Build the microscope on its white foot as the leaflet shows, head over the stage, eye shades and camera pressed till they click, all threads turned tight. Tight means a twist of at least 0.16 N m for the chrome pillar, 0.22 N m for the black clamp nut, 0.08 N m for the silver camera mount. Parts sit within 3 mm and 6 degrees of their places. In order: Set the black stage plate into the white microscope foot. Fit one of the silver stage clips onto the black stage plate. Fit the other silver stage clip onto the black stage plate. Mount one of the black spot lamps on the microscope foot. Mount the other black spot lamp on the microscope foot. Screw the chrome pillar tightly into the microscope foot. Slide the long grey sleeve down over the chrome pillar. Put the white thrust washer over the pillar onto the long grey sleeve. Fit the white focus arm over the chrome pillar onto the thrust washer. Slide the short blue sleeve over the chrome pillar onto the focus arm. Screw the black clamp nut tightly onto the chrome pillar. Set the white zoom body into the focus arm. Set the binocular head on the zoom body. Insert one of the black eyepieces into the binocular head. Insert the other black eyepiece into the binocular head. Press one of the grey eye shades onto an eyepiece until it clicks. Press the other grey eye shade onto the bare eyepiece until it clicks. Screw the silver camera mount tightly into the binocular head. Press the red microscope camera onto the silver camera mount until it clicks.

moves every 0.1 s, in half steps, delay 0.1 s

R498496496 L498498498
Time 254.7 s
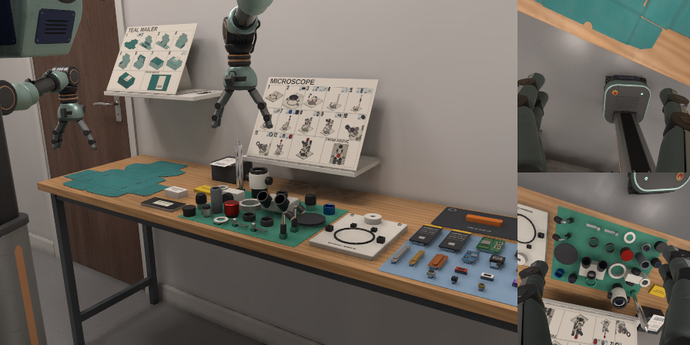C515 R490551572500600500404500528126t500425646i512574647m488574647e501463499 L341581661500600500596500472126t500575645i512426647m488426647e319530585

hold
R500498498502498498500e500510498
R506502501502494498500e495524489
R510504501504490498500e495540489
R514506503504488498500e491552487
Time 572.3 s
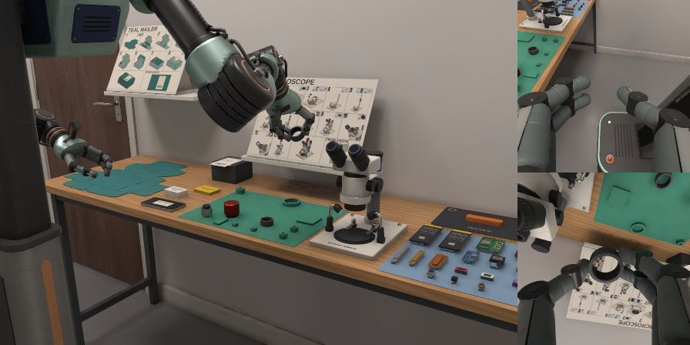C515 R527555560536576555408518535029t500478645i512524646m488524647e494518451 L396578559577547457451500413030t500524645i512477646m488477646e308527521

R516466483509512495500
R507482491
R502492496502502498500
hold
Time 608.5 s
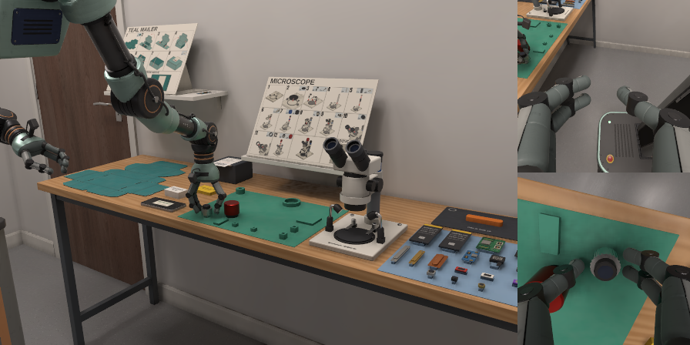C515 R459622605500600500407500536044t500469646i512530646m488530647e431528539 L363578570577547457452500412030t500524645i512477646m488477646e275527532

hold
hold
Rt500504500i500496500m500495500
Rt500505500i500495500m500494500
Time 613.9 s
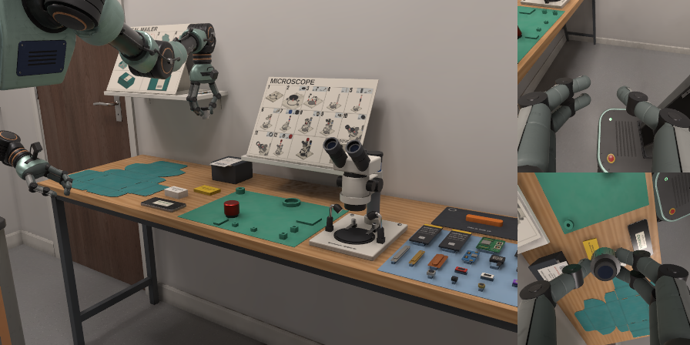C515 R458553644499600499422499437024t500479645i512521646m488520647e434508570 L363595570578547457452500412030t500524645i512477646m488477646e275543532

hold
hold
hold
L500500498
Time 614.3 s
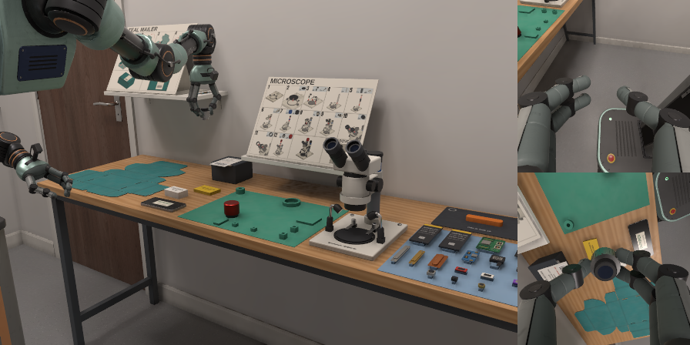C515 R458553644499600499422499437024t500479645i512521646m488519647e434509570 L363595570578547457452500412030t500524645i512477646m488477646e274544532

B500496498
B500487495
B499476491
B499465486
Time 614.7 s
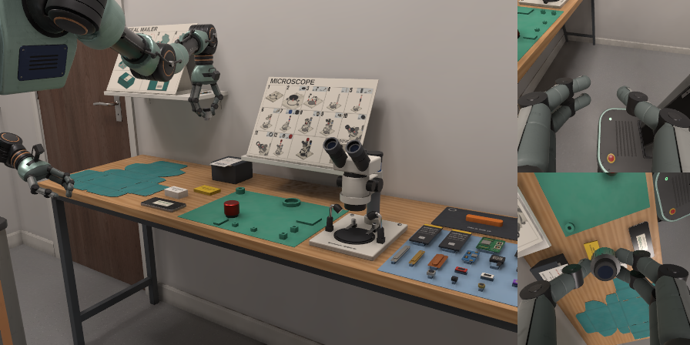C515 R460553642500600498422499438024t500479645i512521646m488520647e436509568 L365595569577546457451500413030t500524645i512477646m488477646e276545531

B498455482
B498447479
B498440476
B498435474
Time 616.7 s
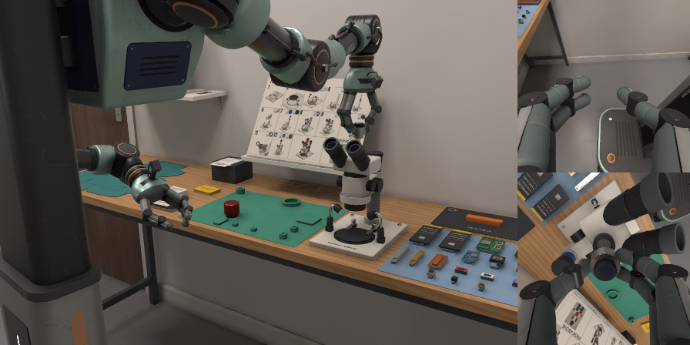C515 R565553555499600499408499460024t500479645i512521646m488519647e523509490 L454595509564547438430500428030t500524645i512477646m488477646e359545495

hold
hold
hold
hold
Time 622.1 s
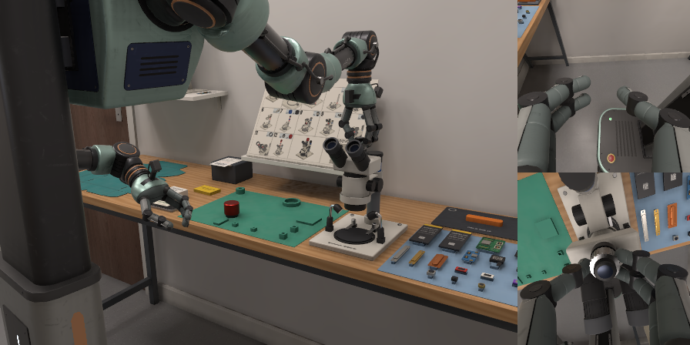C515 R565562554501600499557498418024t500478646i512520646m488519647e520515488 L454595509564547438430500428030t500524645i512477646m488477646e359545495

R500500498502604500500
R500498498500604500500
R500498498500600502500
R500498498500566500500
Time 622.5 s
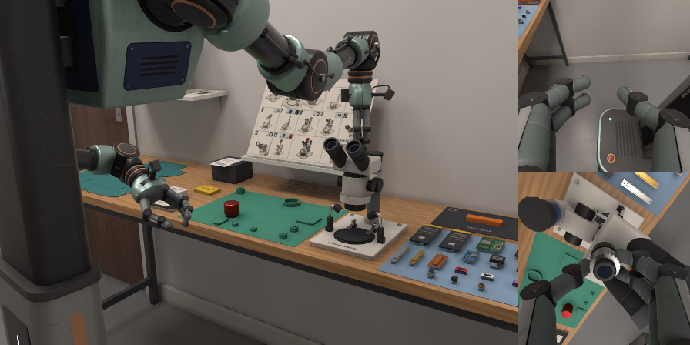C515 R565562554500600498485498401024t500478645i512520646m488519647e521513488 L454595509563547438430500428030t500524645i512477646m488477646e359545495

R498498496500526500500
hold
hold
R500498496502496498500t500509497i500493498m500492498 L519490508498498498500t500505500i500495500m500495500
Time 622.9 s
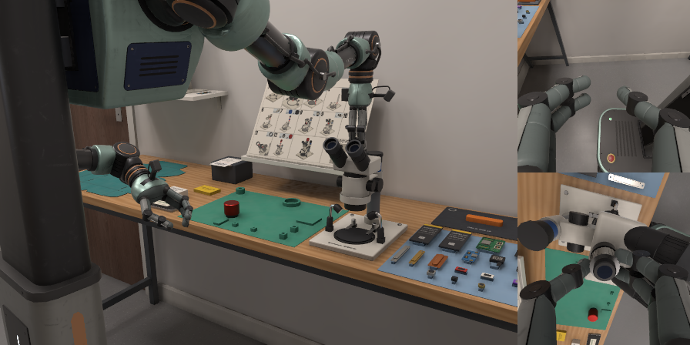C515 R565562554500600499465499406024t500478645i512520646m488519647e522513488 L454595509563547438430500428030t500524645i512477646m488477646e359545495

R500498496504492498500t500503499i500498499m500497499 L542482518498496498500t500513500i500487500m500487500
R500498496502484498500t500499500i500501500m500501500 L566474528496494496500t500521500i500479500m500479500
R500500496500470500500t500498500i500502500m500502500 L581470538496492496500t500525500i500474500m500474500
R500500496500440500500t500497500i500503500m500504500 L588468545494492495500t500520500i500479500m500479500
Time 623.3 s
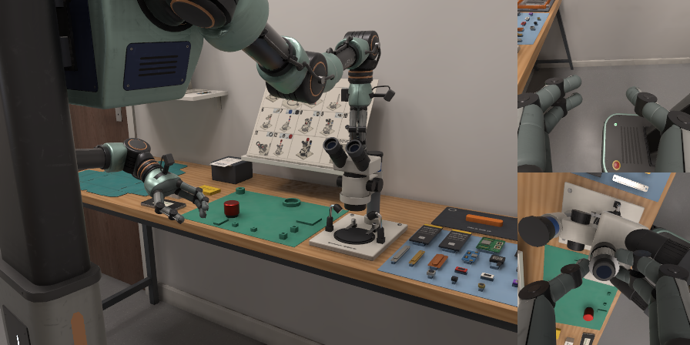C515 R565562554501600500473500404027t500476646i512521646m488520647e521515488 L464591514567544440433500426059t500539646i512463647m488463647e365549496

R500498498500412500500t500497500i500504500m500504500 L590468547496492496500
R498498498500396500500i500502500 L588470547497494494500
R496496498500392498500i500501500m500504500 L586470546496494496500
R496498496500394498500i500501501 L586472550498494496500
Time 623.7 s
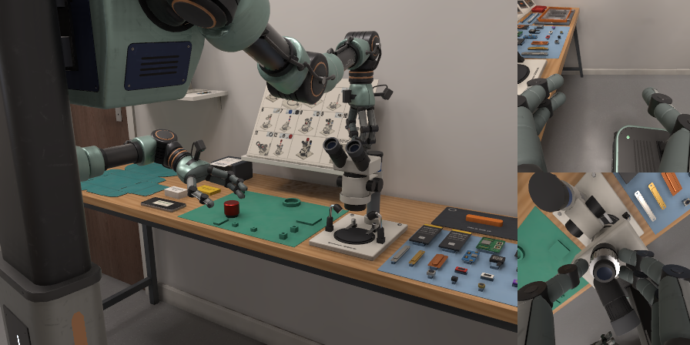C515 R565562554500600500536500407034t500473646i512524646m488524647e521515488 L483585524571539441436500423091t500554646i512446647m488447647e383556501

R496498496500392500500 L585472552498494496500
R498498496498392500500i500501501 L585476554498496498500
R498498496498392500500i500501500 L585476556498496498500
R498498496500394500500 L583478556
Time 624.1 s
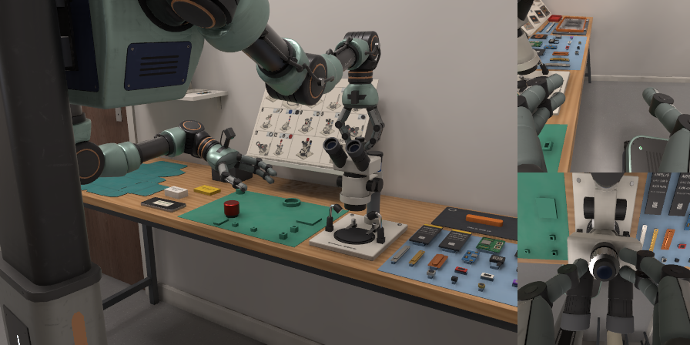C515 R565562554500600500591500459036t500473646i512525647m488526647e521515488 L501580536573537443439500421091t500555646i512446647m488446647e401558510

R498496496500392500500 L583480558500496498500
R498496496500392498500 L585480558
R498496496500392498500 L583480558
R498498496498392500500 L583478560500498500500
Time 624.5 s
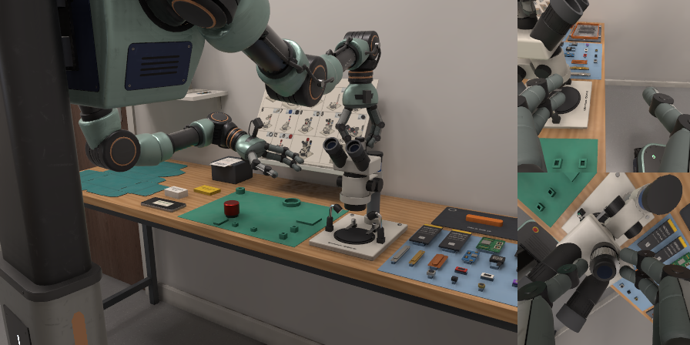C515 R565562553501600501594499535036t500473646i512526647m488526647e521516487 L520576548575535444440500420091t500555646i512446647m488446647e418555522

R500498496498394500500 L581480558500496498500
R500498498500394500500 L577482552
R498498496500394500500 L568486541
R498496496500392500500 L556492523500498500500
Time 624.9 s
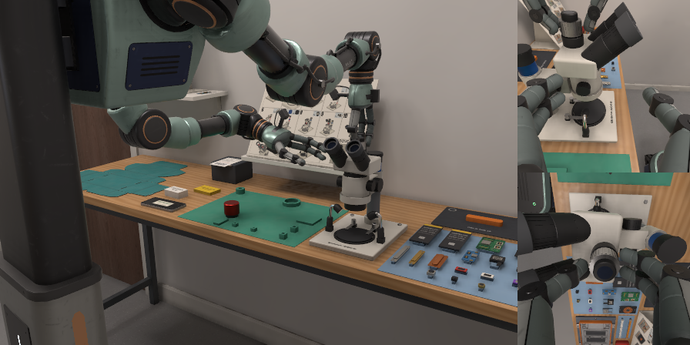C515 R565562554500600500543499590036t500473646i512526646m488526647e521516487 L537572560576534445441500419091t500555646i512446647m488446647e434546535

R498498496500392498500 L542500506
R498498496500394498500 L520500496
R498498496498394500500
R498496498498394500500
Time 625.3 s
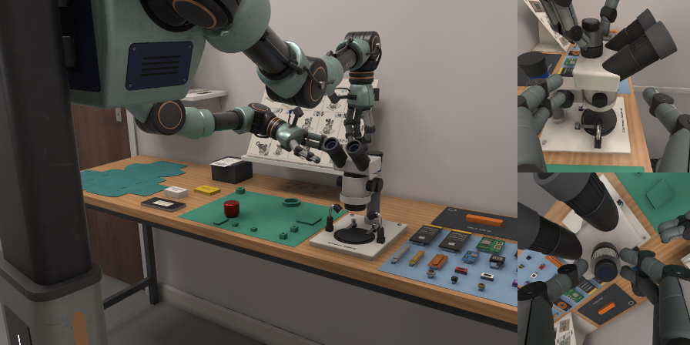C515 R565562553500600501467499594036t500473646i512526646m488526647e520516487 L545572562576534445441500419091t500555646i512446647m488446647e442539540

R498496500500392498500
R498498500500392498500 L498500498
R500498498498394500500
R500498498498392500500
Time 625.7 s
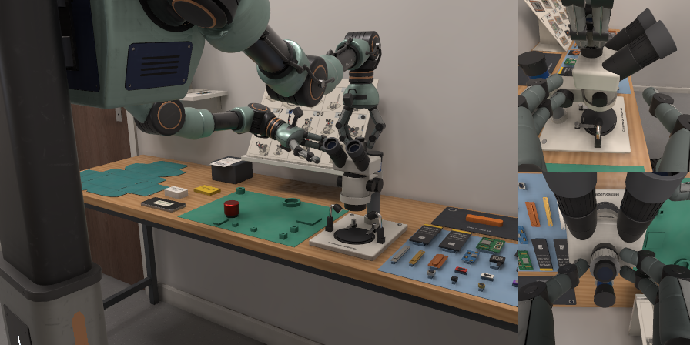C515 R565562554500600500410500544036t500473646i512526646m488526647e521516487 L544572562576534445442500419091t500555646i512446647m488446647e442539540

R498498498500402500500
R496498496500436500500
hold
R498498498500496498500
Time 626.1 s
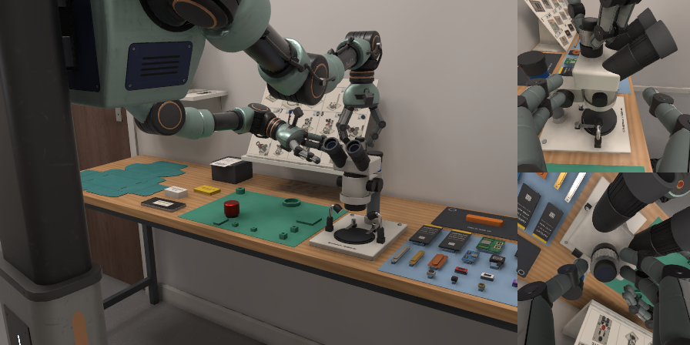C515 R565562554500600500401500488036t500473646i512526646m488526647e521515488 L544572562576534445442500419091t500555646i512446647m488446647e442539540

hold
R498498498500500500500
hold
hold
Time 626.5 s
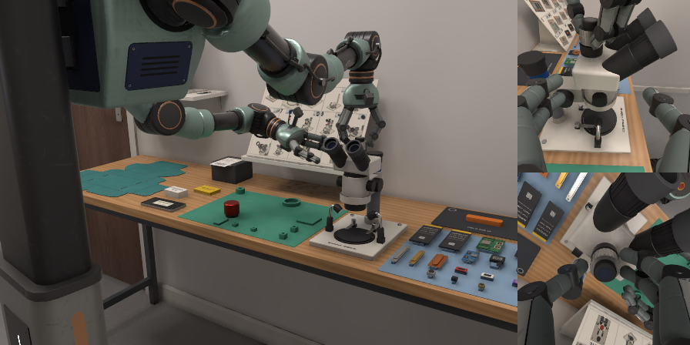C515 R565562554500600500401500488036t500473646i512526646m488526647e521515488 L544572562576534445442500419091t500555646i512446647m488446647e442539540

R498498496
hold
L498496498
hold
L498496498
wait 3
R496498498500504500500t500505500i500495500m500494500
R496498498502508500500
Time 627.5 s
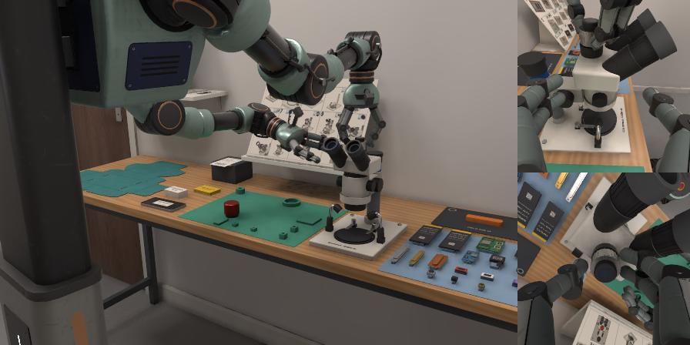C515 R566562554500600500401500488036t500473646i512526646m488526647e521515488 L544572562576534445442500419091t500555646i512446647m488446647e442539540

R496498498502512500500t500505500
R498498498500522500500i500495500m500494500
R498496498500554500500t500500499i500495500m500499500
R498496496500586500500t500503499i500499500m500497499
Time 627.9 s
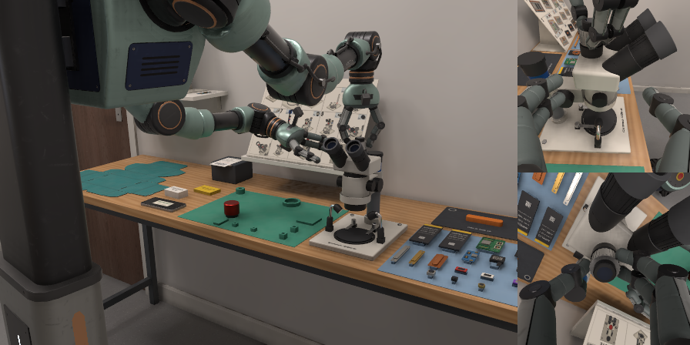C515 R565562554500600500400500503027t500477646i512521647m488521647e521515487 L544572562576534445442500419091t500555646i512446647m488446647e442539540

R498498496502604500500t500508497i500496498m500494497
R498498496502608500500t500511497i500494498m500492497
R498498496502608500500t500511497
R496496498500608502500t500511496i500493497m500491497
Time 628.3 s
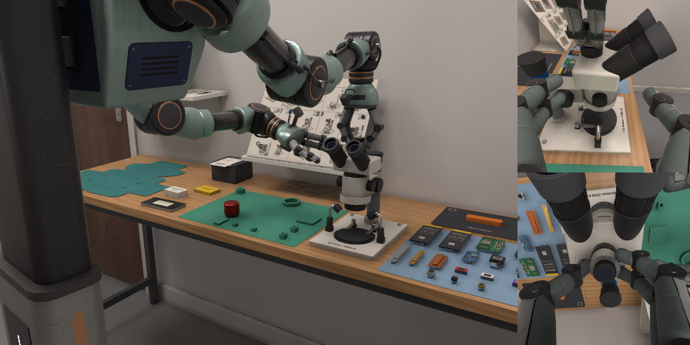C515 R565562554501600501428500569025t500478645i512520646m488520647e521516487 L544572562576534445442500419091t500555646i512446647m488446647e442539540

R496496498500610502500t500512496i500491497m500490497
R496496498502608500500t500513496m500489497
R496496498502606500500
R496496498502606500500
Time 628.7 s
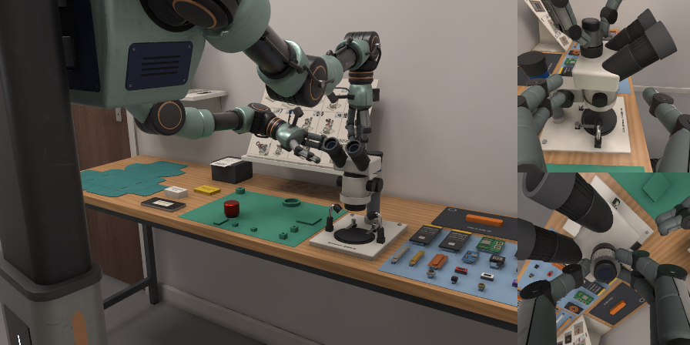C515 R565562553501600500498500600024t500479645i512520646m488520647e520516487 L545572562576534445442500419091t500555646i512446647m488446647e442539540

R496496498502608500500
R496496498502610500500
R498496498502610502500
R498496498502610502500
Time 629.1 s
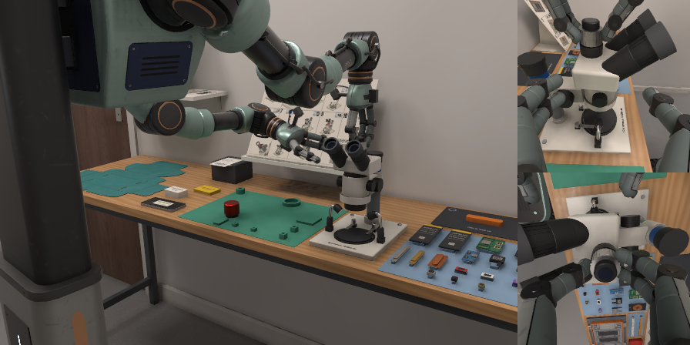C515 R565562554501600501570499572024t500479645i512520646m488520647e520516487 L544572562576534445442500419091t500555646i512446647m488446647e442539540

R498496498500606500500
R496496498500606500500
R498496498502610500500
R498496498502608500500
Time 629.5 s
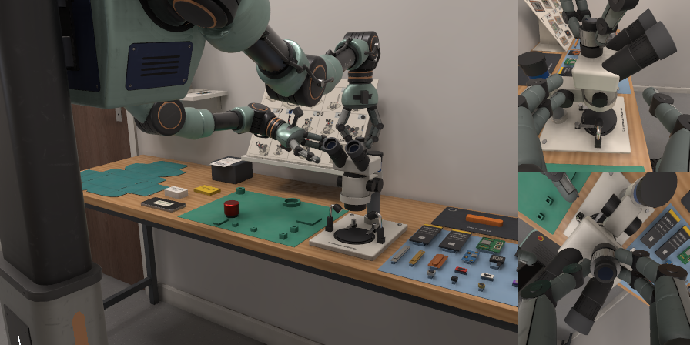C515 R565562554500600500600500503024t500479645i512520646m488520647e520516488 L544572562576534445442500419091t500555646i512446647m488446647e442539540

R498496498502608500500
R498496498500606500500
R498498498500608500500
R498498498502608500500
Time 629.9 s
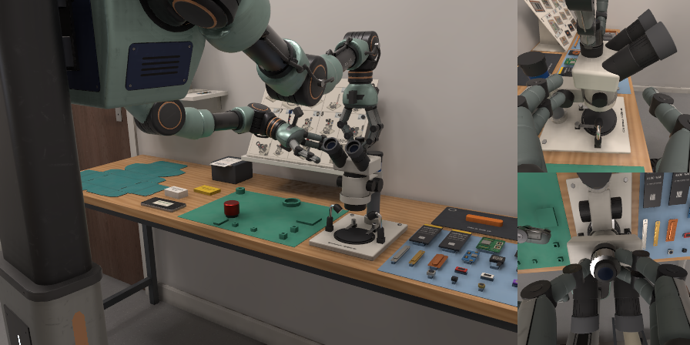C515 R565562554501600500572500431024t500479645i512520646m488520647e520516488 L544572562576534445442500419091t500555646i512446647m488446647e442539540

R498496498502608500500
R498496496502608502500
R498496496502606502500
R498498498500602500500
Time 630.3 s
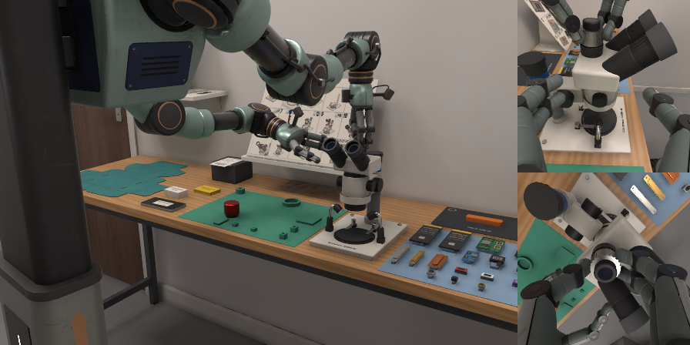C515 R565562554500600501503501400024t500479645i512520646m488520647e521515488 L545572562576534445442500419091t500555646i512446647m488446647e442539540

R498498498500566500500
R498496498500524500500
hold
hold
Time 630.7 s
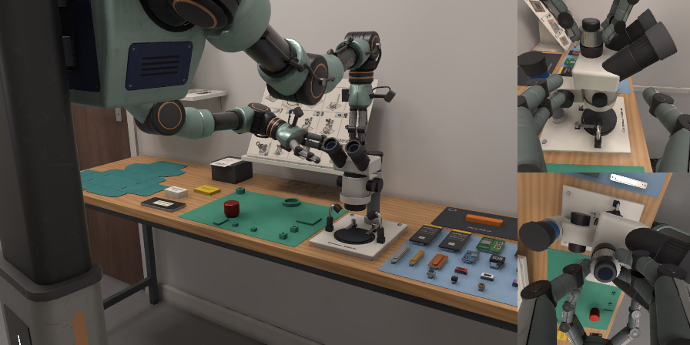C515 R565562554500600501465501406024t500479645i512520646m488520647e521515488 L545572562576534445442500419091t500555646i512446647m488446647e442539540

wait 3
R496494496
hold
hold
R496496498
hold
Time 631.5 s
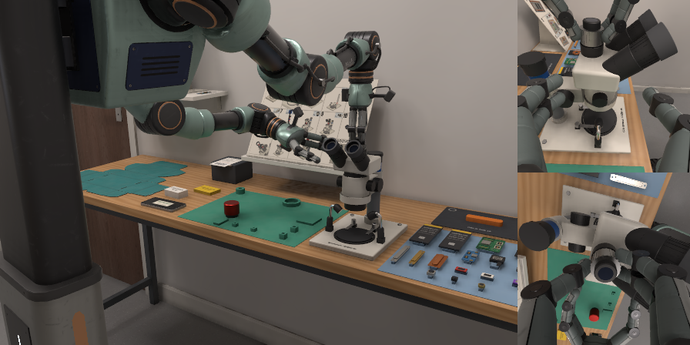C515 R565562554500600501465501406024t500479645i512520646m488521647e521515488 L544572562576534445442500419091t500555646i512446647m488446647e442539540

Rt500506498i500495498m500494498 L503500492
R498496498500496500500t500499500i500499500m500499500 L511504485
R498496498500488500500t500498500i500502500m500502500 L520506480
R498496496500480500500t500498500i500503500m500503500 L524508480
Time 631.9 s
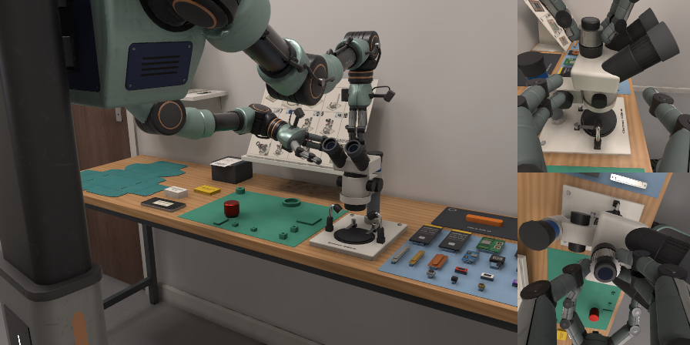C515 R565562554500600501466501406026t500478645i512521646m488521647e521515488 L546573561576534445442500419091t500555646i512446647m488446647e443539540

R496496496500458500500t500497500i500504500m500504500 L522508482
R496498496500424500500t500497500m500504500 L516506483
R496498498500402498500 L507504485
R496498496498396498500 L503500488
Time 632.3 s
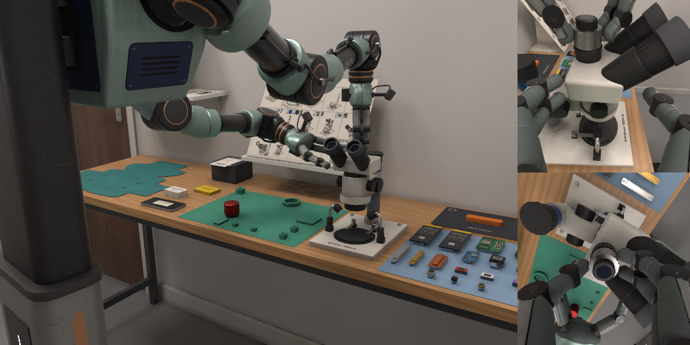C515 R565562554500600501498501400033t500475646i512524647m488524647e521515488 L550575558576534445442500419091t500555646i512446647m488446647e446537539

R496498496498394498500i500501500 L499498490
R496498498500392500500 L499498492
R496498498500394500500 L499500492
R498496496500394500500
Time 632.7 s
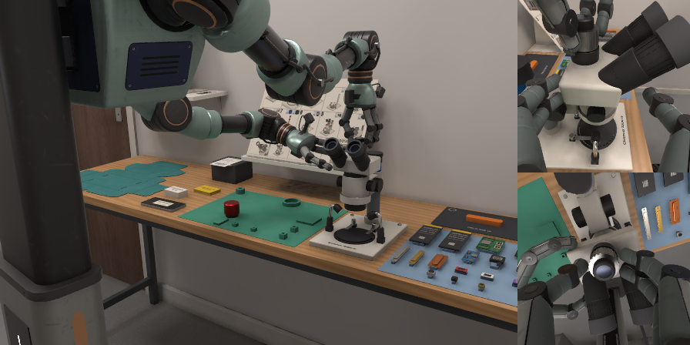C515 R565562554500600501568500427035t500473646i512525647m488526647e520516488 L551575556576534445442500419092t500555646i512446647m488446647e447537538

R498496496500394498500
R498498496500394498500
R496498496498394498500
R496498496498394500500
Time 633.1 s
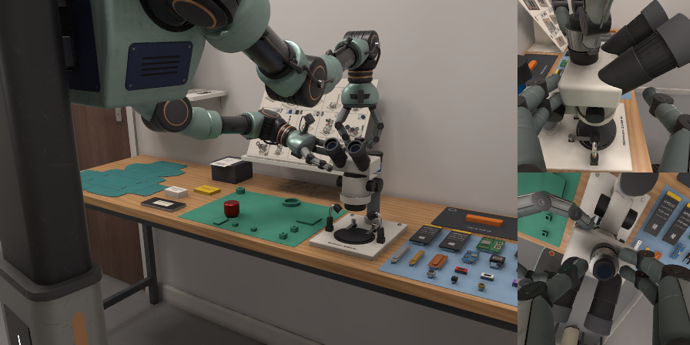C515 R565562554501600501600500495036t500473646i512526647m488526647e520516487 L551576556576534445442500419092t500555646i512446647m488446647e447537538

R498498496500394500500
R500498496500392500500
R500498496500394498500 L498496498
R498496496498396498500
